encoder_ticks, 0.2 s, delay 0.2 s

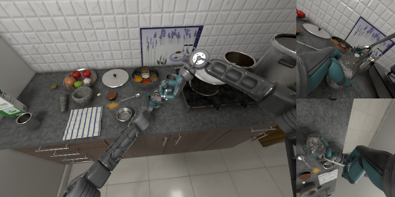R joints 83 58 -79 90 -55 77 -11, 567 -188 227, 40 84 -37, -68 0 -73, 0, tips 18 40 107, 19 52 107, 7 46 63, -10 43 56. L joints 44 -4 -62 60 -10 -24 125, 651 -224 60, 25 -89 -38, -96 -27 0, 65, tips 16 -7 125, 20 -87 127, 4 -87 125, -13 -88 122. Torso joints 411. Base. Camera 231 -24 658, 58 -19 -79, -32 -95 0
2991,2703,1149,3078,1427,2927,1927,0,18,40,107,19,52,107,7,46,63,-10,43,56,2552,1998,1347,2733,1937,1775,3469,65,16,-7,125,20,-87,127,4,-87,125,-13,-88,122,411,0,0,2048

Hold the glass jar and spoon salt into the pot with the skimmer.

2994,2692,1149,3065,1434,2932,1951,0,19,50,101,22,41,99,7,46,62,-11,43,55,2553,1999,1347,2733,1940,1776,3469,50,18,-44,118,20,-75,127,4,-69,123,-13,-83,122,411,0,0,2048
